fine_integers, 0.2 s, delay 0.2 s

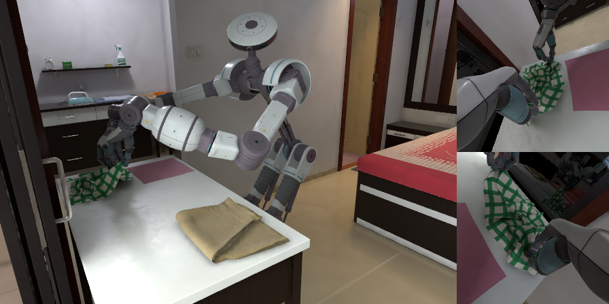R 830 -211 902, 1 1 -100, 85 53 1, 0, tips 21 53 151, 31 68 154, 6 68 153. L 840 74 986, 0 -1 -100, -46 89 -1, 0, tips 23 -51 151, 31 -70 154, 6 -67 152. Base. Camera 1135 1309 1394, -51 -80 -30, -84 55 -3
82975,-21136,90194,15294,27430,243,0,2138,5323,15114,3119,6830,15375,571,6786,15309,84020,7357,98597,7503,-30483,200,0,2321,-5090,15125,3065,-6991,15357,625,-6719,15193,0,0,0

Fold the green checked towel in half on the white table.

83394,-20853,93337,14929,27672,213,0,2535,8104,13803,2934,4868,14461,646,5903,14884,84400,7996,99410,7106,-30578,208,0,2376,-6809,14434,2929,-5750,14854,653,-6564,15082,-5,-9,0
